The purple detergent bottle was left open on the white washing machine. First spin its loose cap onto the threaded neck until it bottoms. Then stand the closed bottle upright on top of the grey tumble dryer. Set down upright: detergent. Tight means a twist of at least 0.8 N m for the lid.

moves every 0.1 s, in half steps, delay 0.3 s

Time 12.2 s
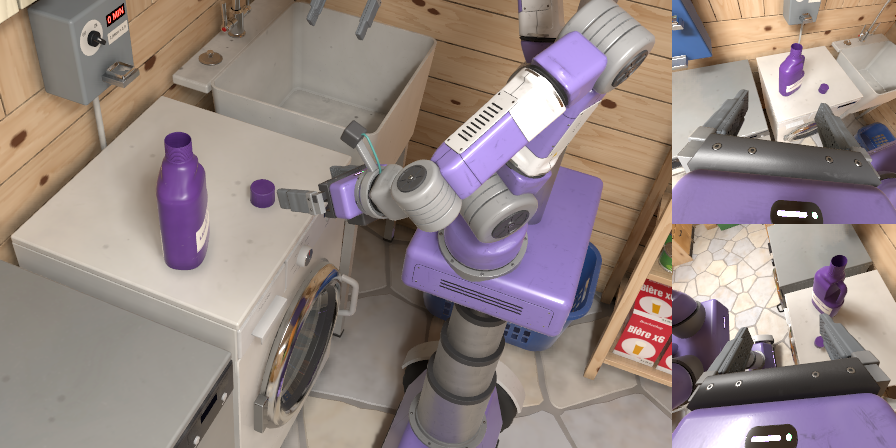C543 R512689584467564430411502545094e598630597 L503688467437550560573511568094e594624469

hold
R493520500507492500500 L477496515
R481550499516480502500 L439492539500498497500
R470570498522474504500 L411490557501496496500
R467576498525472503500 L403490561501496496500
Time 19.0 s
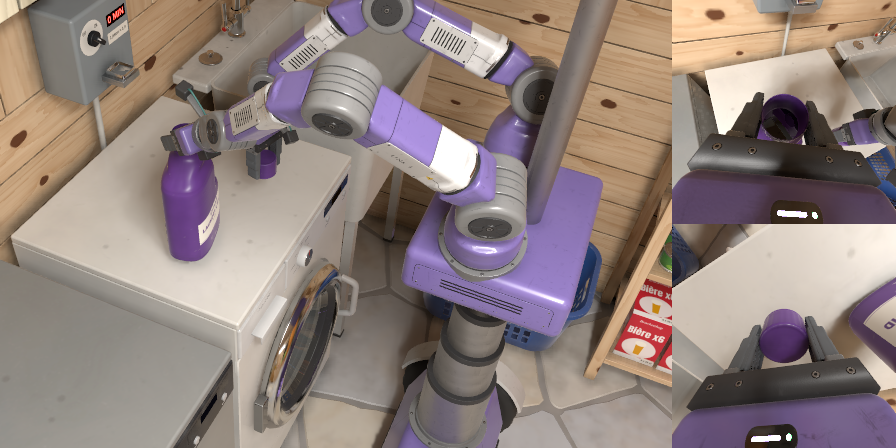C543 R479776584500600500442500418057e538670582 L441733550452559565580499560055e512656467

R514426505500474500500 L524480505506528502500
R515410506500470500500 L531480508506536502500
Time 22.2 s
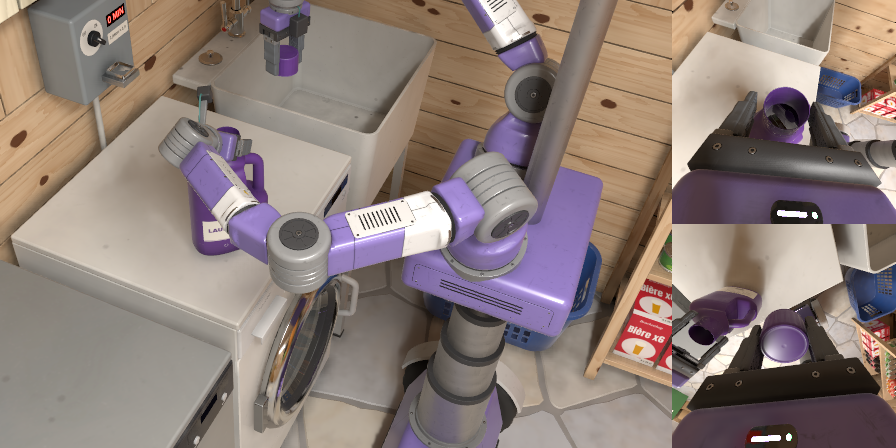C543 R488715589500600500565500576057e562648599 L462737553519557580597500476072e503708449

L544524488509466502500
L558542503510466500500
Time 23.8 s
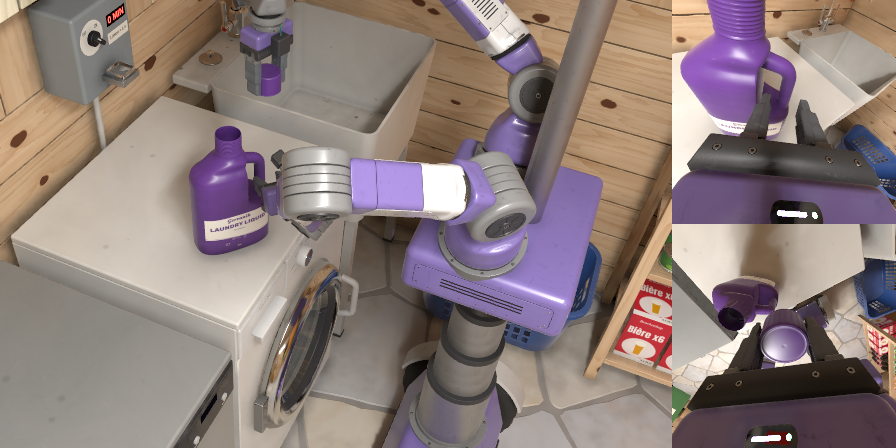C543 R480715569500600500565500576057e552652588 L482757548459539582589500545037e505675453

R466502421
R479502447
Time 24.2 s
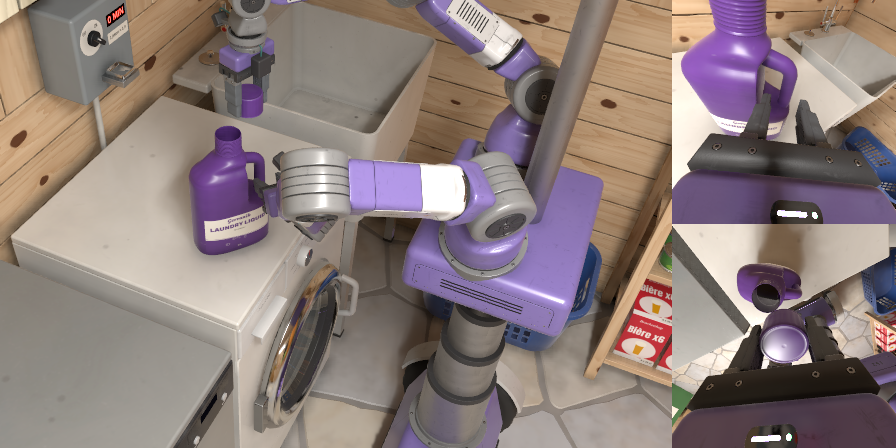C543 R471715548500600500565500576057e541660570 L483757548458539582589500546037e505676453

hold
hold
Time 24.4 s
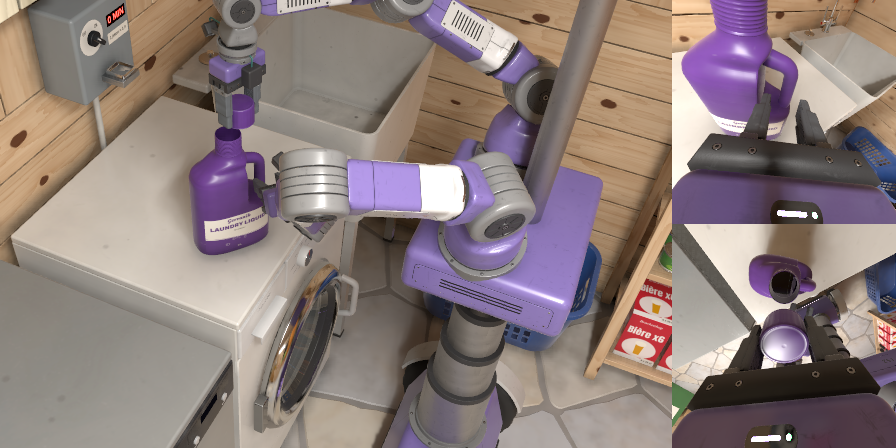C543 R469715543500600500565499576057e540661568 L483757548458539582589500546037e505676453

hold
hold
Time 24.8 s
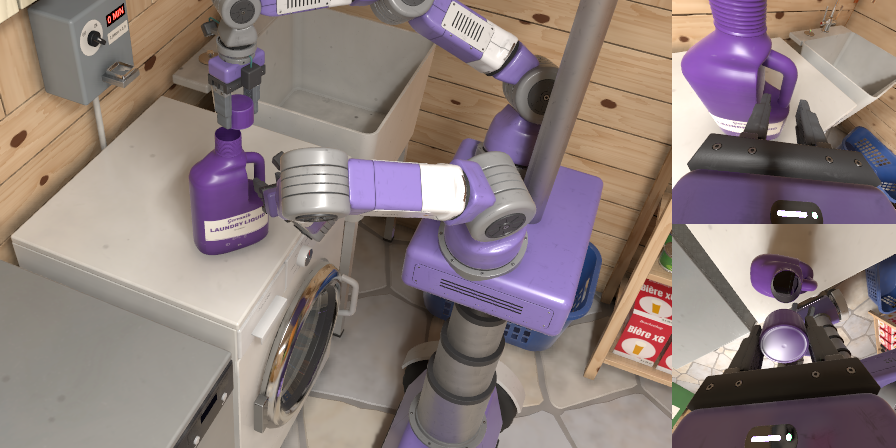C543 R469715544500600500565500576057e540661568 L483757548458539582589500546037e505676453

hold
R487516518 L493508522
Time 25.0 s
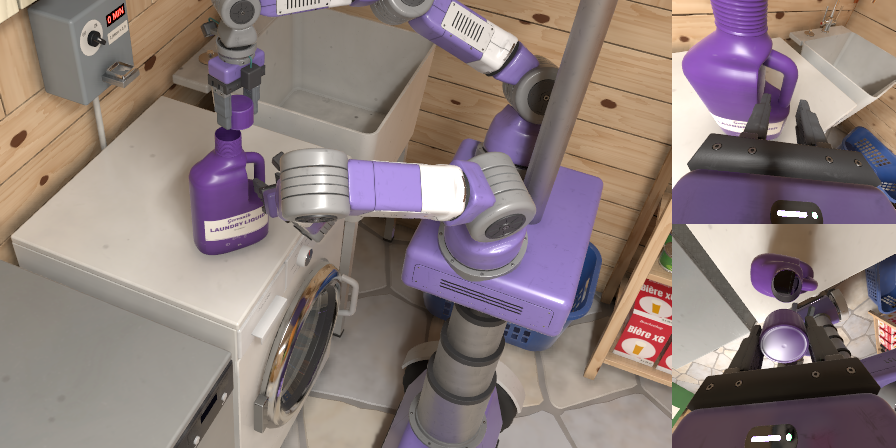C543 R470715543500600500565500576057e540661568 L483757548458539582589500546037e505676453

R476534537 L487516545
R470544548 L484522553
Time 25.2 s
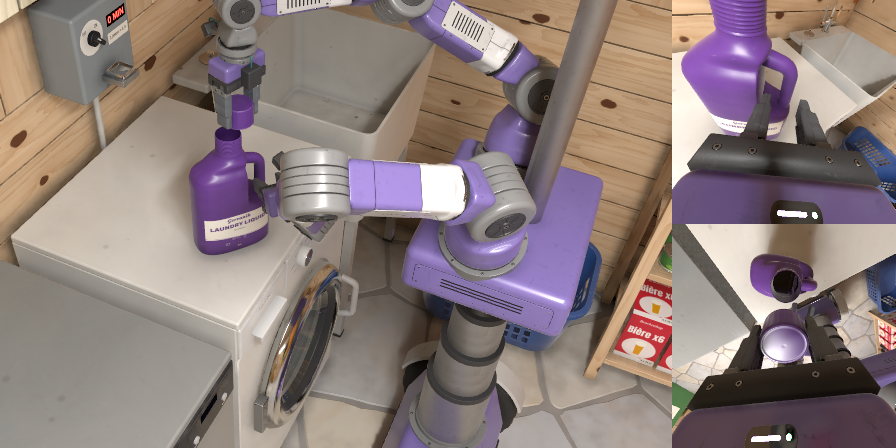C543 R470715544500600500565500576057e540661568 L483757548458539582589500546037e505676453

R472540541 L483520547
R485532524 L486516537
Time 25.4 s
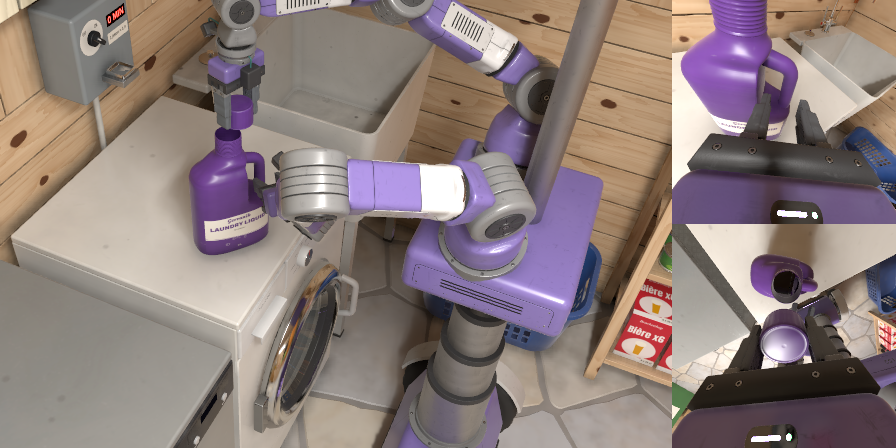C543 R469716545500600500565500576057e539662568 L482758549458539582589500546037e504676455

R495526506 L486514532e488520526
R500524500 L485516531e489522525
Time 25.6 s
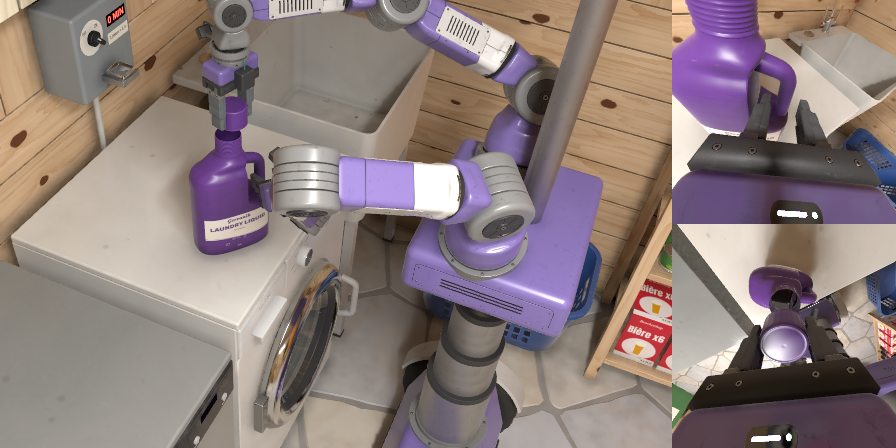C543 R465722551500600500565500576057e537668570 L480761557458539582589500546037e501681462

R500526500 L483514530e491518526
R499524502 L490510517e495510514
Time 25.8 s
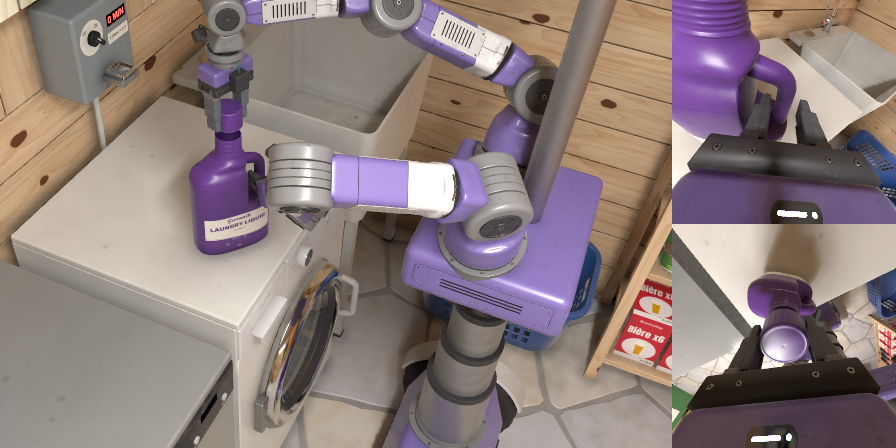C543 R463726553500600500565500576057e536669570 L478762560458539582589500546037e500683465

R500522500 L498502506e499504502
R501516498
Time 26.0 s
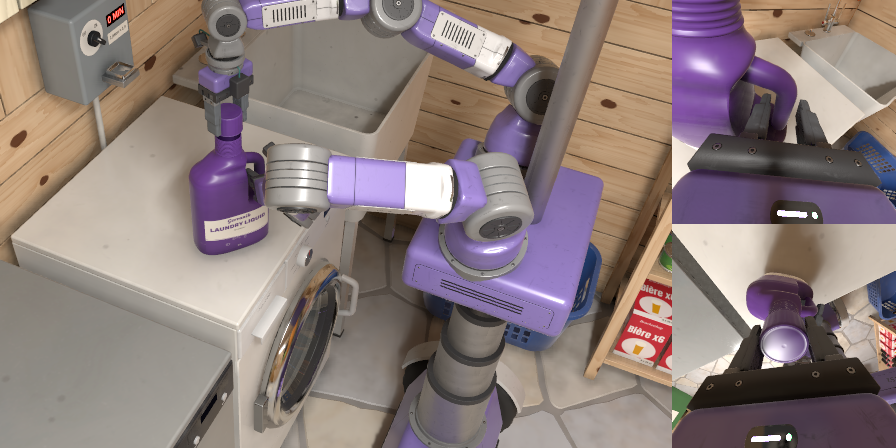C543 R463728553500600500565500576057e536670571 L476764564458539582589500546037e498685467

hold
hold
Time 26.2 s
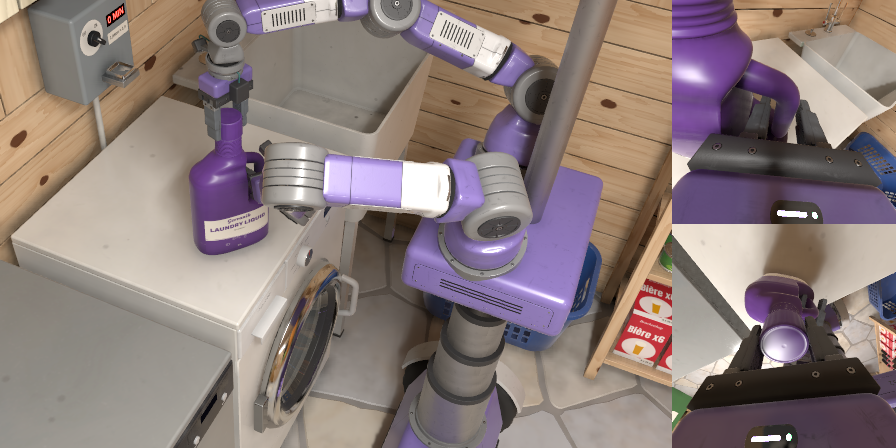C543 R463730553500600500565500576057e536670571 L475765566458539582589500546037e498686468

R500516500 L498500499500500500463
L500500500
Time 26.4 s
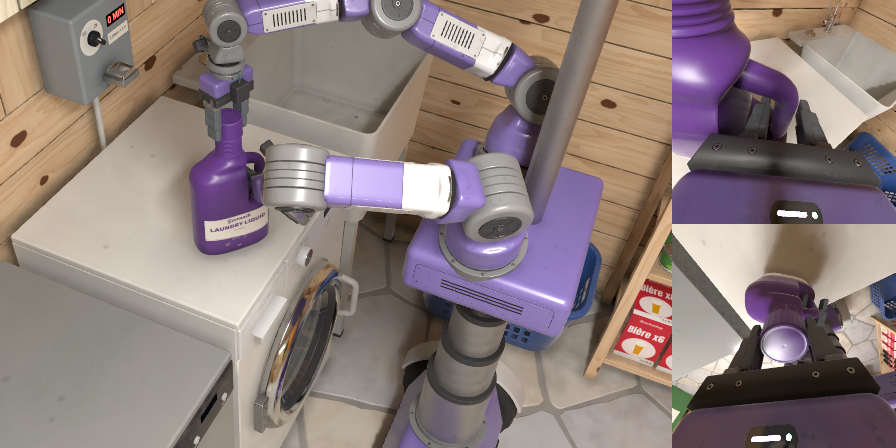C543 R463730553500600499565501576057e536670571 L476764565458539582589500546037e498686468

hold
hold
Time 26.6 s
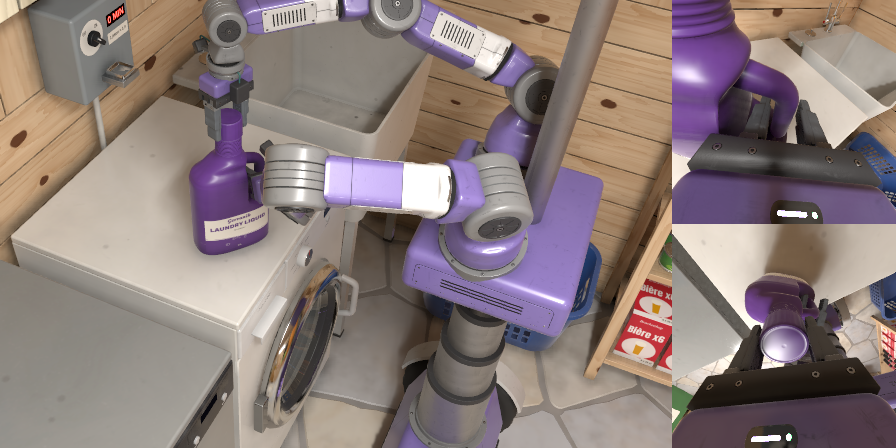C543 R463730553500600499565501576057e536670571 L476765565458539582589500546037e498686468

hold
hold
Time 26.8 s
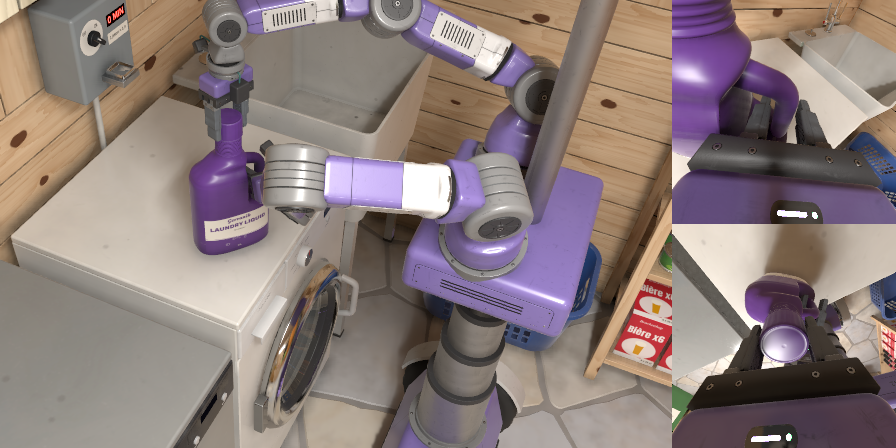C543 R463730553500600499565501576057e536670572 L475764565458539582589500546028e498685468

hold
hold
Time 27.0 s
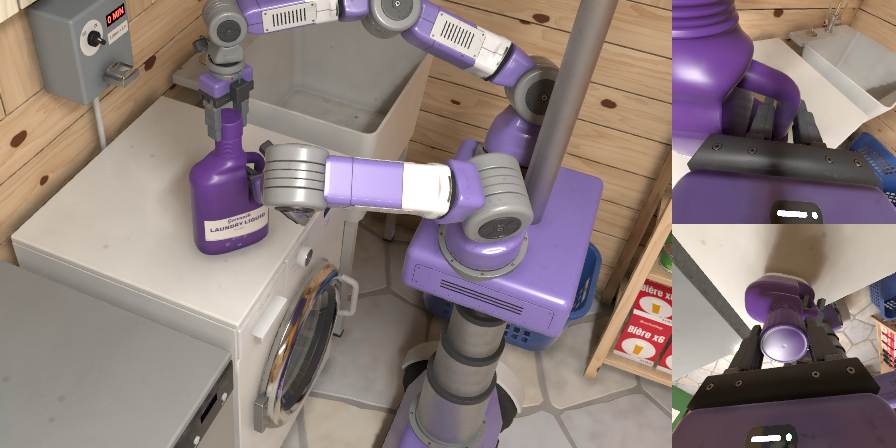C543 R463730553500600499565501576057e536670572 L475764565458539582589500546028e498685468

R500506497
R500496497
R500494497
hold
R502504501
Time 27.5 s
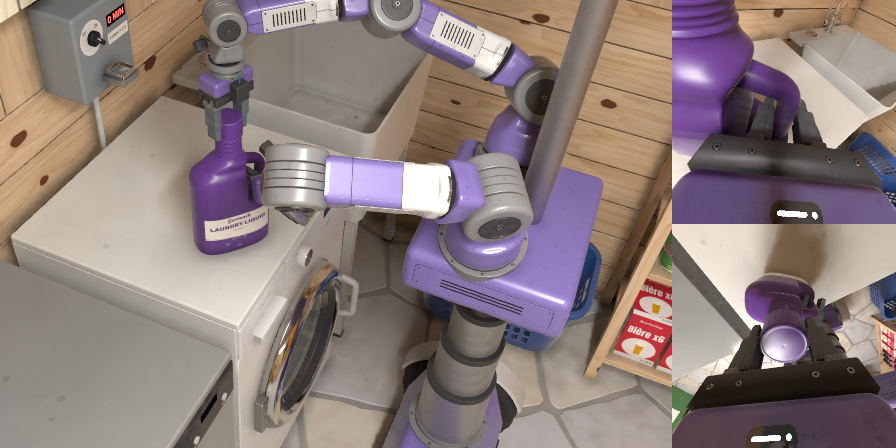C543 R463730553500600500565500576057e536670571 L475764565458539582589500546028e498685468

R500510500
R500512500
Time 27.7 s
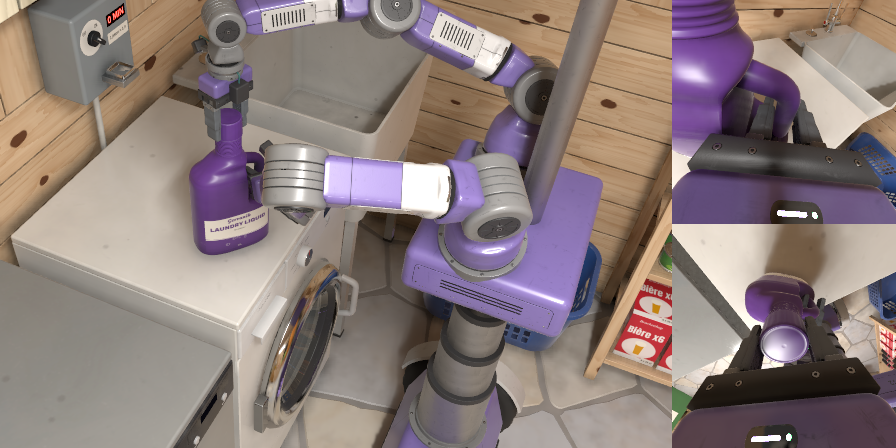C543 R463730553500600500565500576057e536670571 L475764565457539582589500546028e498685468

R500512500
hold
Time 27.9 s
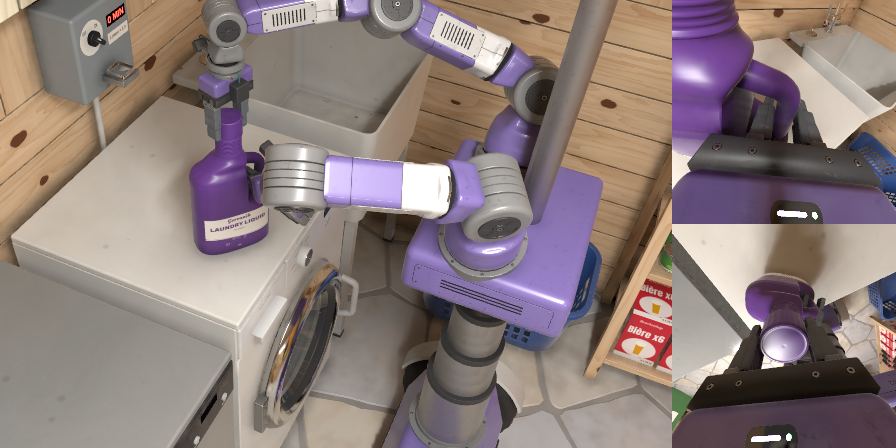C543 R463730553500600500565500576057e536670571 L475764565457539582589500546028e498685468

hold
R500500500
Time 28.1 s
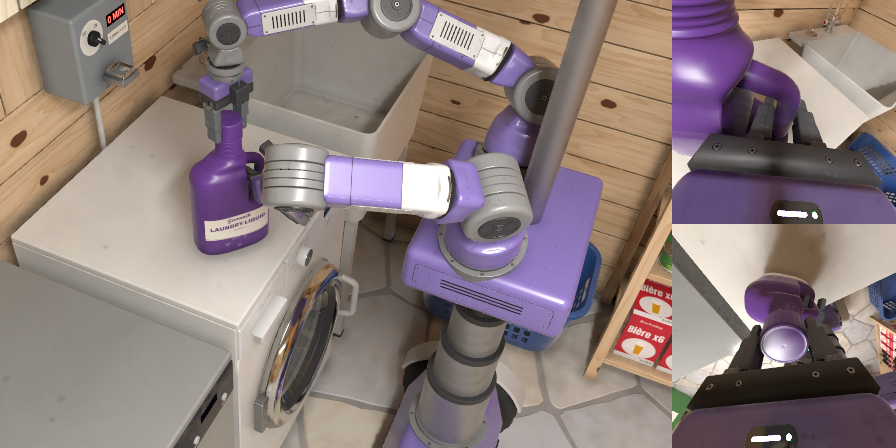C543 R463732552500600500565500576057e536670571 L475764565457539582589500546028e498685468

hold
R500504500
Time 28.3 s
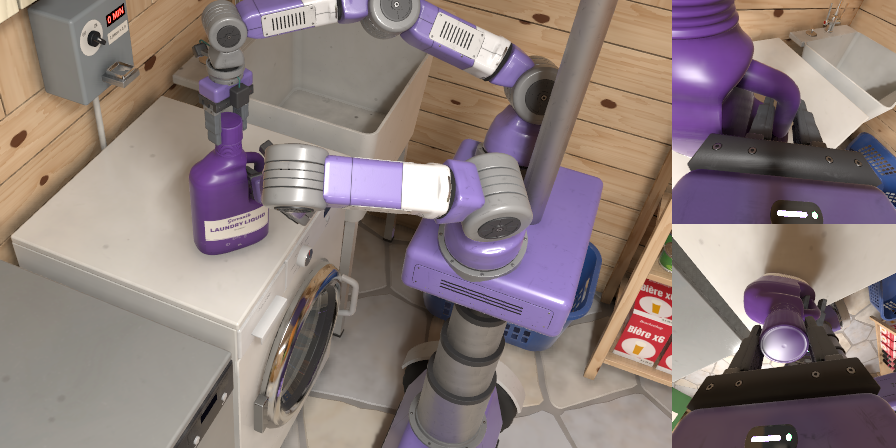C543 R463732553500600500565500576057e536671571 L475764565457539582589500546028e498685468

R500518500
R502532501
R499540502
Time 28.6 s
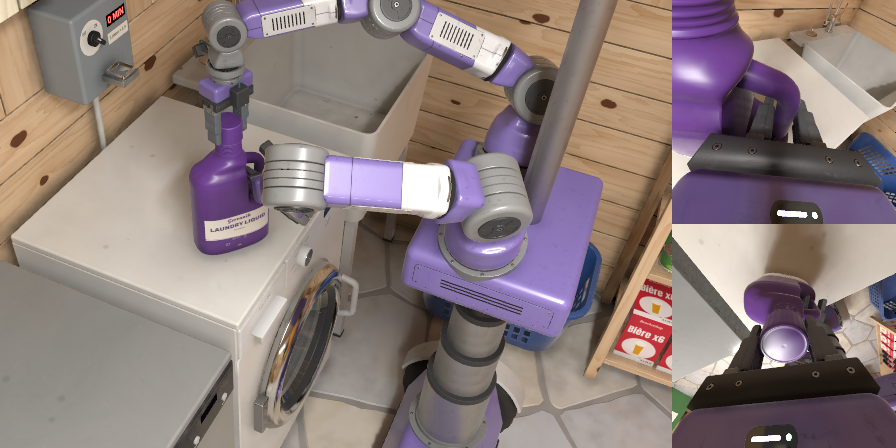C543 R463732552500600500565500576057e536671571 L475764565457539582589500546028e498685468

R499540502500506500500
R500524500500542500500e498510506
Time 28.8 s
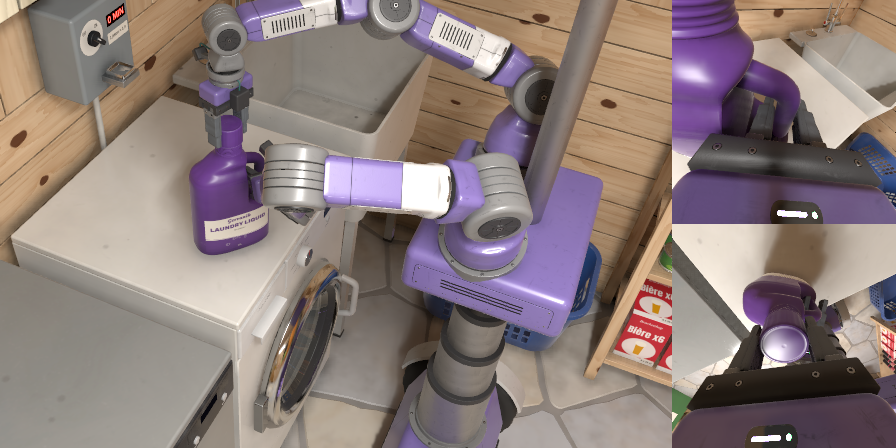C543 R463735552500600500565500576057e536671572 L475764565457539582589500546028e498685468

R499522502500582500500
R499522502499600502500
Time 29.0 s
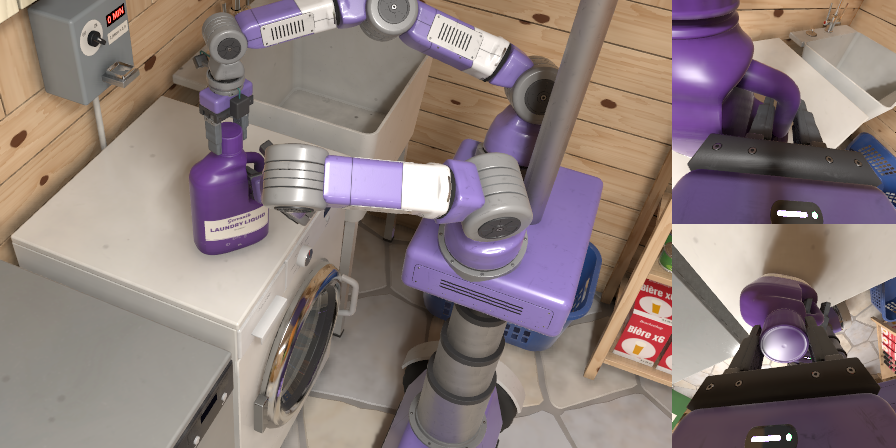C543 R464738552500600500566500575057e535672572 L475764565458539582589500546028e498685468

R499522502500602500500
R497520500500604500500
